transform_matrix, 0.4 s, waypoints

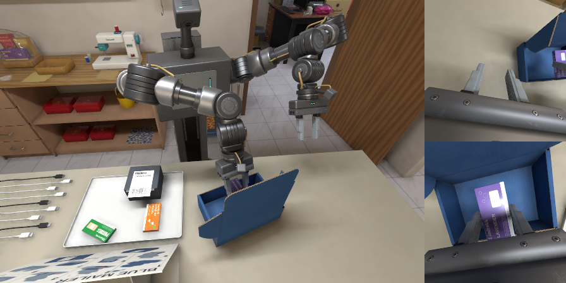R 608 40 958, 33 5 -94, 14 -99 0, 51. L 552 302 1084, 52 -6 -85, -12 -99 0, 41. Base. Camera 969 -145 1544, -71 19 -68, 27 96 -1
right matrix: 0.933 0.144 0.331 0.608 0.134 -0.990 0.051 0.040 0.335 -0.003 -0.942 0.958; gripper: 0.051
left matrix: 0.843 -0.120 0.525 0.552 -0.101 -0.993 -0.065 0.302 0.529 0.001 -0.849 1.084; gripper: 0.041
base: 0.000 0.000 0.000

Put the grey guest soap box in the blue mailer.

right matrix: 0.925 0.165 0.343 0.618 0.154 -0.986 0.059 0.065 0.348 -0.002 -0.938 0.957; gripper: 0.048
left matrix: 0.845 -0.108 0.524 0.552 -0.091 -0.994 -0.059 0.302 0.527 0.002 -0.850 1.084
base: 0.000 0.000 0.001
